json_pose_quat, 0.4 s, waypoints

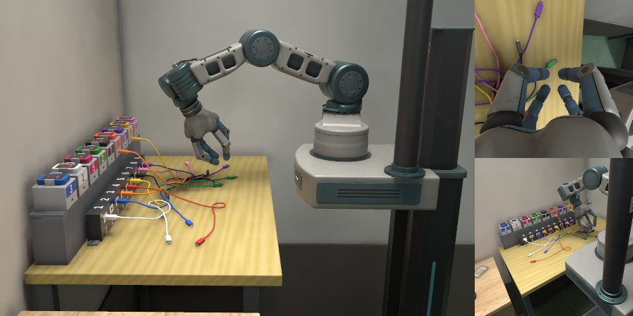R 386 -178 84, -45 -24 -86, -69 70 17, 30, tips 0 -24 157, 24 0 157, 0 24 158, -24 0 157. Base. Camera 267 1257 479, 5 -96 -27, -100 -5 0
{"arm": {"position": [0.386, -0.178, 0.084], "rotation": [0.261, 0.385, -0.885, 0.020], "gripper": 0.030, "thumb": [0.000, -0.024, 0.157], "index": [0.024, 0.000, 0.157], "middle": [0.000, 0.024, 0.158], "ring": [-0.024, 0.000, 0.157]}, "base": [0.000, 0.000, 0.000]}

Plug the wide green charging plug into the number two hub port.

{"arm": {"position": [0.388, -0.178, 0.080], "rotation": [0.251, 0.379, -0.890, 0.019], "gripper": 0.028, "thumb": [0.000, -0.023, 0.157], "index": [0.023, 0.000, 0.157], "middle": [0.000, 0.023, 0.158]}}
